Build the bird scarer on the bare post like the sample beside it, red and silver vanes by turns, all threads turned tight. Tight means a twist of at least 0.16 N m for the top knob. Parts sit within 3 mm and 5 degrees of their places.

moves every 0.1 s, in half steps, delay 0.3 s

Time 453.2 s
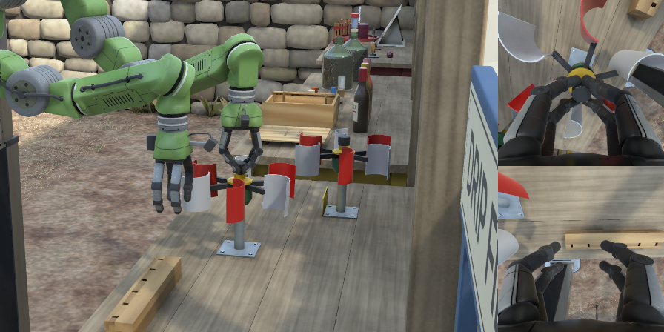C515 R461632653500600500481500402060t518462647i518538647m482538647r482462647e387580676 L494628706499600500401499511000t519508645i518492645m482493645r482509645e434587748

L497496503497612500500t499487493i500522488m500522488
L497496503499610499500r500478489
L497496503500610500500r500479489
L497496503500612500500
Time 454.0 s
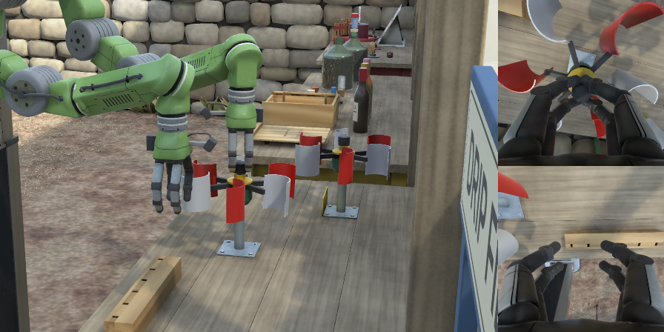C515 R461632653500600500481500402060t518462647i518538647m482538647r482462647e387580676 L494628705499600500519500598000t520506645i518492645m482495645r482507645e433583749

L499496504500610500500
L499496504500610500500
L499496504497612500500
L500496503497610500500
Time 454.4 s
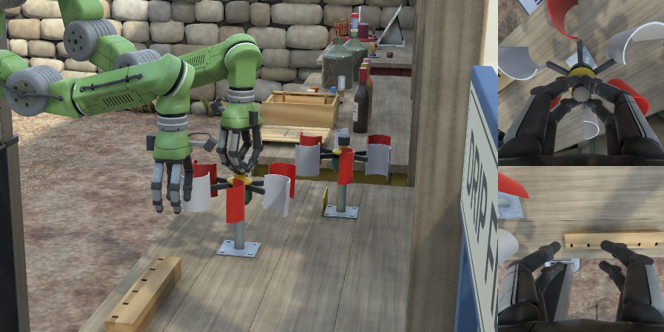C515 R461632653500600500481500402060t518462647i518538647m482538647r482462647e387580676 L494628705499600500584501554000t520506644i518492645m482495645r482507645e432580749

L500496503500610500500
L500496503500612500500
L500496503499612499500
L500496503499610499500
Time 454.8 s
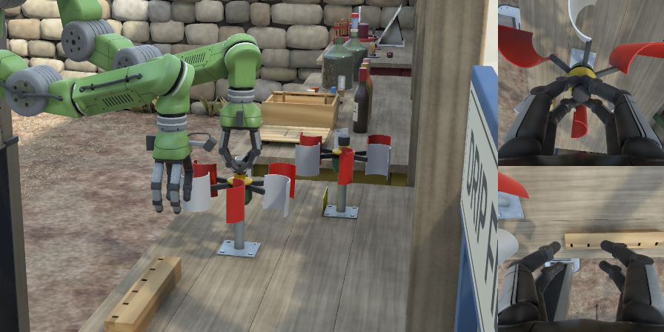C515 R461632653500600500481500402060t518462647i518538647m482538647r482462647e387580676 L494628706499600500597501475000t520506644i518492645m482495645r482507645e432578749

L500496503499610499500
L500496500499610499500
L500496500499610499500
L500496500499612499500
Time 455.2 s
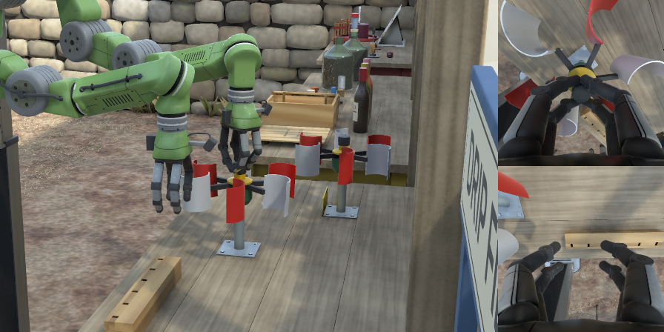C515 R461632653500600500481500402060t518462647i518538647m482538647r482462647e388580676 L494628706499600500547501412000t520506644i518492645m482495645r482507645e431575749

L500496500497610500500t499488494i500521489m500520489r500480489
L500496500499610501500t499494497i500514493m500512493r500487493
L500496500500604500500t499504500i500501498m500498499r500500498
L497496500499566499500t499512502i500491501m500488502r500510501
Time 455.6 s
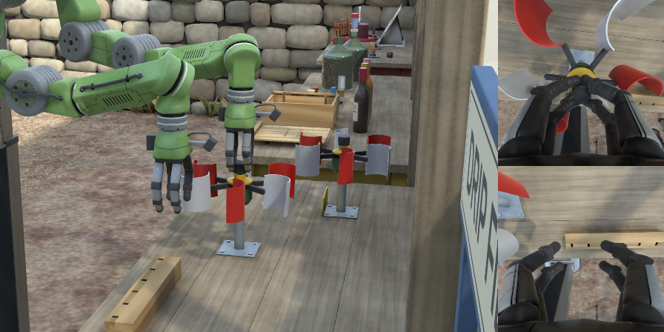C515 R461632653500600500481500402060t518462647i518538647m482538647r482462647e388580676 L494628706499600500468500405000t520506644i518492645m482495645r482507645e431571750

L497498500499518499500t499513502i500489501m500486502r500511501
L497498500500458500500t498512502i500490501m500485502r500511502
L499500501500412500500t499504501i500495501m500491501r500506501
L499500501500392500500i500499500m500498500r500501500
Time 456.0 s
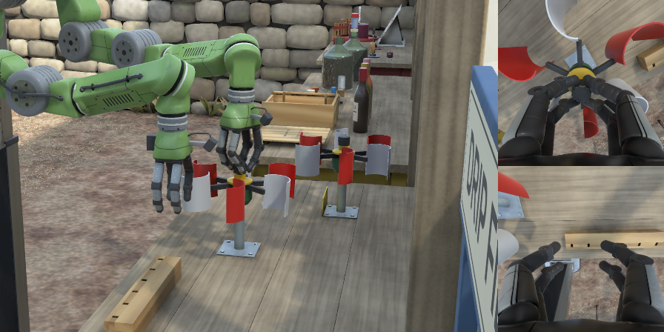C515 R461632653500600500481500402060t518462647i518538647m482538647r482462647e388580676 L494628706499600500428499431014t519515646i518485646m482487646r482514646e431569750

L497498503500390500500t500498500m500502500r500499500
L497498503501390501500i500501500
L497498503503390500500
L499500501501388499500
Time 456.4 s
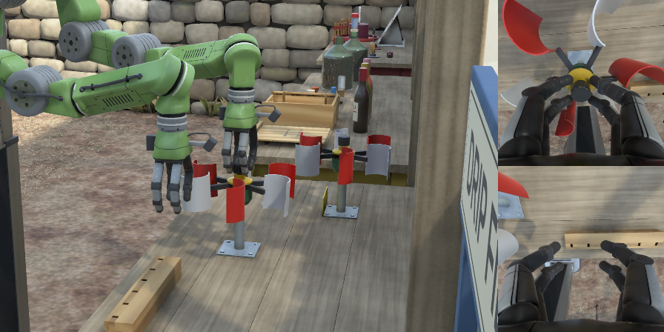C515 R461632653500600500481500402060t518462647i518538647m482538647r482462647e388580676 L494628706499600500492500400023t518519647i518481647m482480647r482519646e431573750

L499500501500388500500
L499498501500390500500
L497498503501390501500
L497500503501390501500
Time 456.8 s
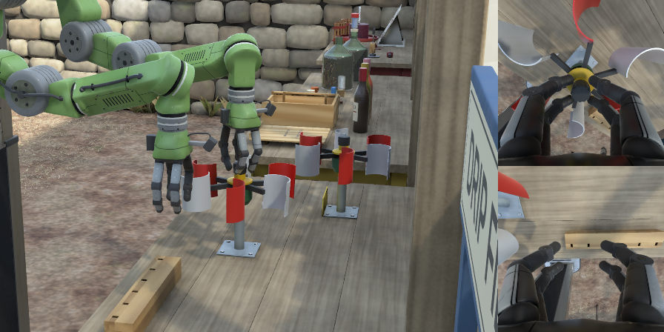C515 R461632653500600500481500402060t518462647i518538647m482538647r482462647e388580676 L494628706499600500568500426021t518518647i518481647m482481646r482519646e432576749

L499500501501388499500
L499498501501388499500
L497498500500390500500
L497498503501390501500
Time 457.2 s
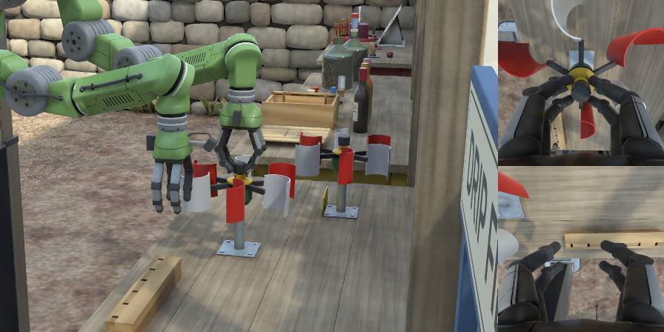C515 R461632653500600500481500402060t518462647i518538647m482538647r482462647e388580676 L494628706499600500600501499021t518518647i518481647m482481646r482519646e432579749

L497498503501390501500
L499498501500390500500
L499500501500390500500
L499498501501390499500
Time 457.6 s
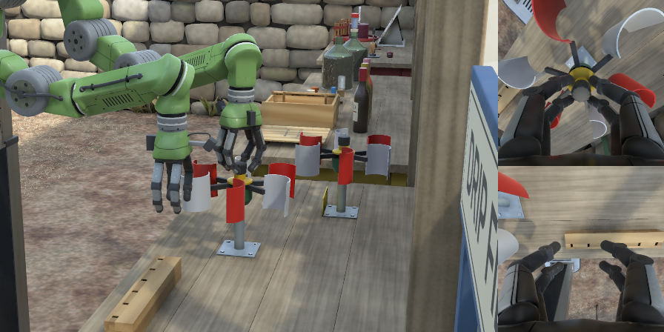C515 R461632653500600500481500402060t518462647i518538647m482538647r482462647e387580676 L494628706499600500569501573021t518518647i518481647m482482646r482519646e433582749

L497498503503388500500
L499498501500388500500
L499500501500390500500
L497498503500390500500
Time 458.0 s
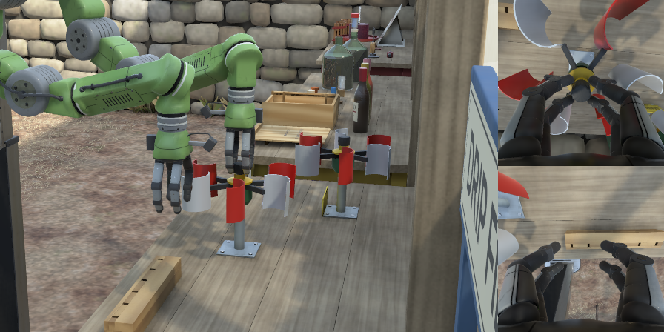C515 R461632653500600500481500402060t518462647i518538647m482538647r482462647e387580676 L494628706499600500493499600021t518518647i518481647m482482646r482519646e433585748

L497498503500390500500t500497500i500503500m500502500r500498500
L499498501500388500500t500495500i500505500m500505500r500495500
L499498501501388501500t500495500i500505500
L497498503503390500500t500495500i500505500m500505500r500495500
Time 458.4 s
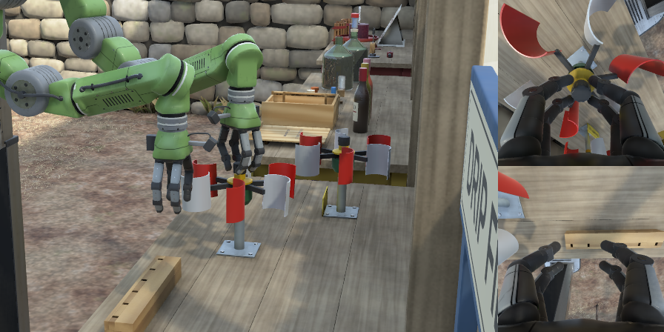C515 R461632653500600500481500402060t518462647i518538647m482538647r482462647e387580676 L494628706499600500422499563020t518518647i518482647m482482646r482518646e433587748

L497498503501398499500t500495500i500505500m500505500r500495500
L499498501499436499500t500495500i500505500m500505500r500495500
L499498501500476500500t500501500i500502500m500505500r500495500
Lt500495498i500507497m500508497r500493497
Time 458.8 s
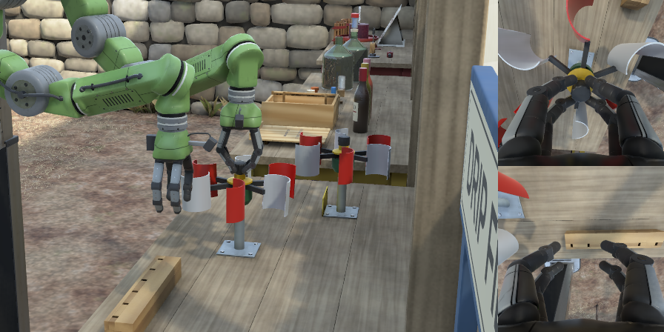C515 R461632653500600500481500402060t518462647i518538647m482538647r482462647e387580676 L494628706499600500401499488008t518512647i518488647m482487647r482513647e434588748

L497500503500500500500t500490495i500514493m500514493r500486493
Lt500486494i500518491m500519491r500482491
L499498501500508500500i500517492m500517492
L499496501500546500500
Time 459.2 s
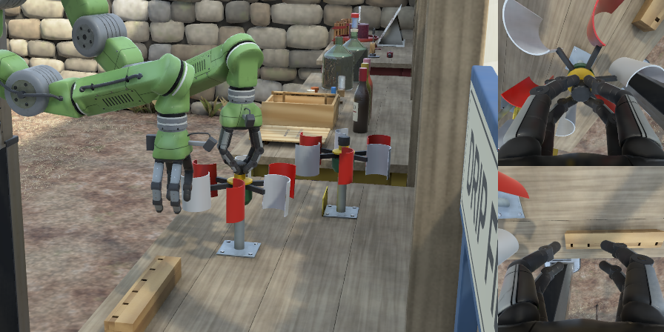C515 R461632653500600500481500402060t518462647i518538647m482538647r482462647e387580676 L494628706499600500403499477002t518509646i518491646m482490646r482509646e434588748

L499496501499586499500i500517492m500516492r500483492
L497496503497606500500
L499496501497610500500t499488494i500519490m500519490r500481490
L499498501500610500500t499486493i500522489m500521489r500479489
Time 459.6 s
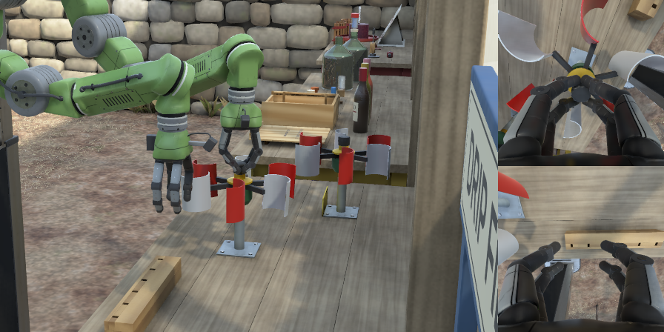C515 R461632653500600500481500402060t518462647i518538647m482538647r482462647e387580676 L494628706499600500400499510000t519507645i518492645m482492646r482509646e434588748

L497496503500610500500i500522488m500521488r500478488
L497496503499610499500
L499496501497610500500t499486493
L499496501499610501500
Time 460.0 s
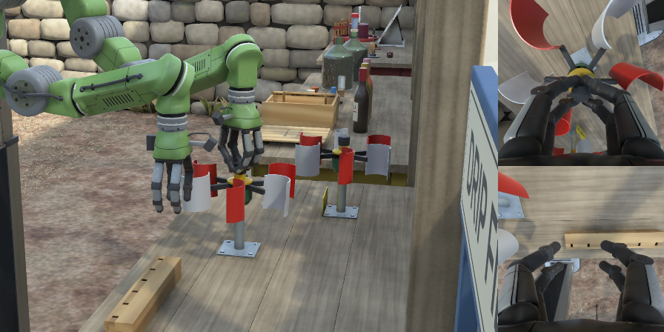C515 R461632653500600500481500402060t518462647i518538647m482538647r482462647e387580676 L494628706499600500439499579000t519506645i518492646m482493645r482508645e433586748

L497496503500612500500
L499496501499610499500
L499496501499610499500
L497496503500610500500
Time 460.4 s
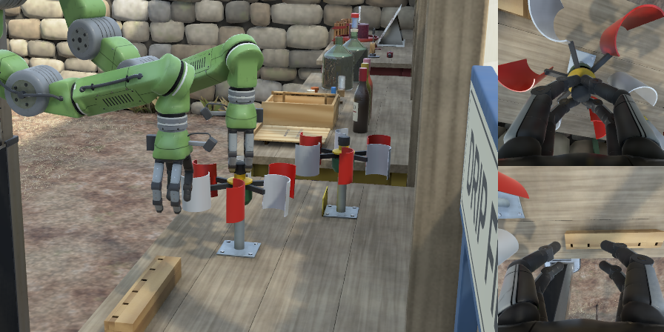C515 R461632653500600500481500402060t518462647i518538647m482538647r482462647e387580676 L494628706499600500516500599000t519506645i518492646m482493645r482508645e433585748

L497496503500610500500
L499496501499610501500
L499496501497610500500
L499496501497610500500
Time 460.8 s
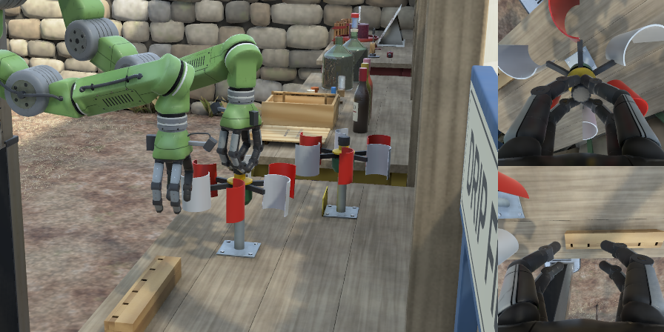C515 R461632653500600500481500402060t518462647i518538647m482538647r482462647e387580676 L494628706499600501583500556000t519506645i518492646m482493645r482507645e432582748

L499496501499612499500
L499496501499610499500
L499496501500610500500
L499496501500610500500
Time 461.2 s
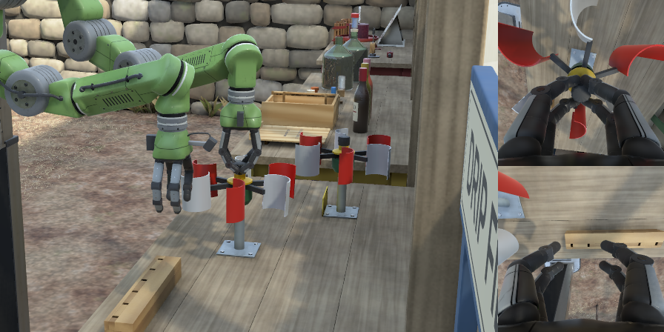C515 R461632653500600500481500402060t518462647i518538647m482538647r482462647e387580676 L494628706499600500597501477000t519506645i518492646m482493645r482507645e432580749

L499496501497610500500
L499496501497610500500
L499496501499610501500
L499496501500610500500
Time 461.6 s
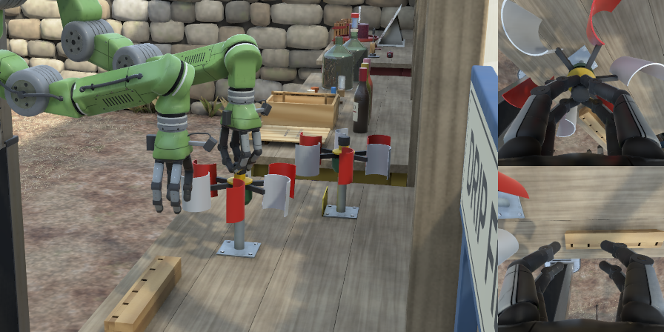C515 R461632653500600500481500402060t518462647i518538647m482538647r482462647e388580676 L494628706499600500550501413000t519506645i518492646m482493645r482507645e432577749

L499496501499612499500m500520489r500479489
L499496501497610500500t499493495i500515492m500513493r500486493
L499496501499602501500t499504499i500501498m500499499r500500499
L499496501500566500500t499512501i500491500m500489501r500510501
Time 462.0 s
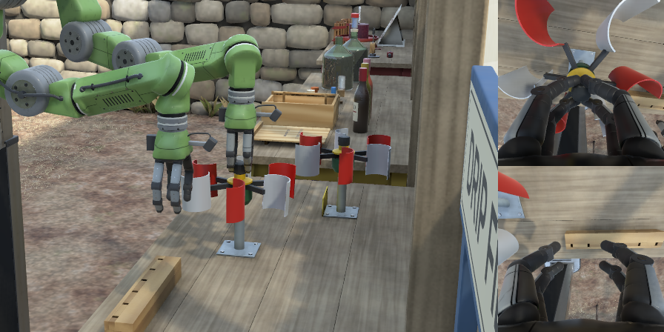C515 R461632653500600500481500402060t518462647i518538647m482538647r482462647e388580676 L494628706499600500471500404000t519506645i518492646m482493645r482507645e431574749

L497496500500518500500t499512502i500489502m500488502r500511502
L497496500500458500500t499511502i500489502m500488502r500511502
L497500503500412500500t500504501i500494501m500494501r500506501
L499502504500392500500t500501500i500499500m500499500r500501500
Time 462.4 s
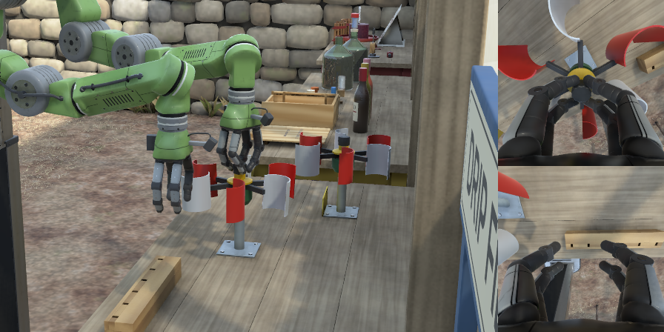C515 R461632653500600500481500402060t518462647i518538647m482538647r482462647e388580676 L494628706499600500430500428014t519516646i518486646m482486646r482514646e431572749

L497500503500390500500t500499500
L499498501503390500500
L499498501503388500500t500499500
L499498501500390500500
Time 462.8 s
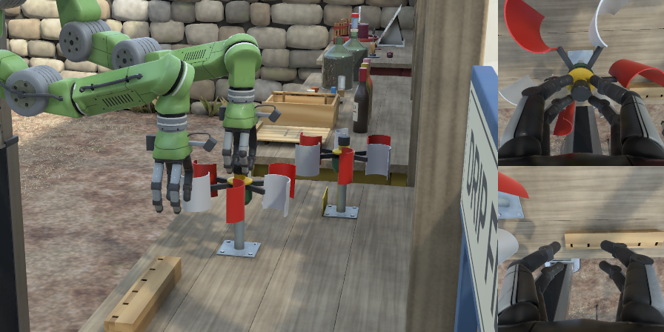C515 R461632653500600500481500402060t518462647i518538647m482538647r482462647e387580676 L494628706499600500495500400023t518520647i518481647m482481647r482519647e431575750

L497500503500390500500
L497500503500390500500
L499498501501390499500
L499498501503388500500
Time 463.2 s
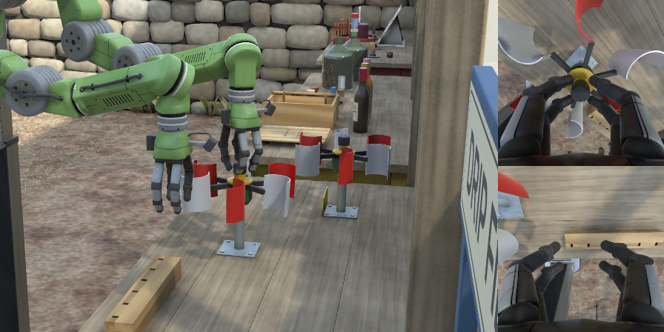C515 R461632653500600500481500402060t518462647i518538647m482538647r482462647e388580676 L494628706499600500570501428022t518519647i518481647m482481647r482519647e432578749

L497498500501388501500
L499498501500390500500
L499498501500390500500
L497500503501390499500
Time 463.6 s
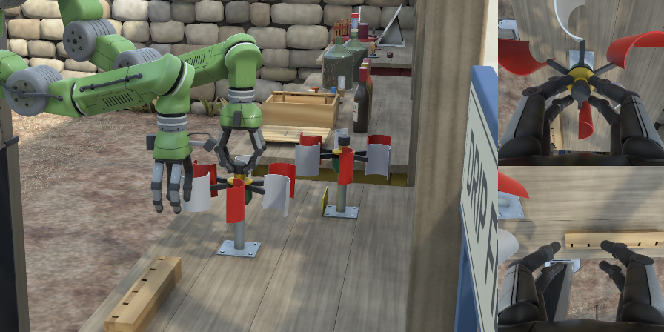C515 R461632653500600500481500402060t518462647i518538647m482538647r482462647e388580676 L494628706499600500600501503022t518519647i518481647m482481647r482519647e432581749

L497498503501390499500
L497498503500388500500
L499498501500388500500
L499498501501390501500
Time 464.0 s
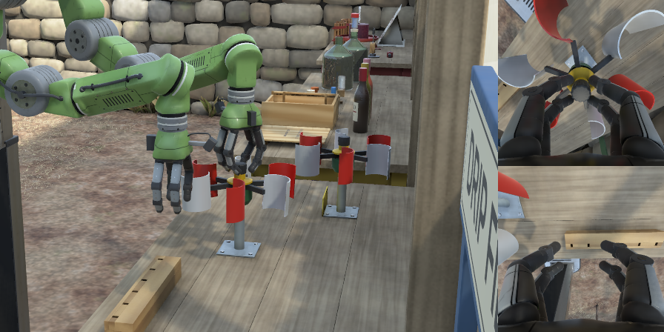C515 R461632653500600500481500402060t518462647i518538647m482538647r482462647e387580676 L494628706500600500567500575022t518519647i518481647m482481647r482519647e433584748

L499498501501390501500
L499498501500390500500
L497500503501388499500
L497498503500390500500
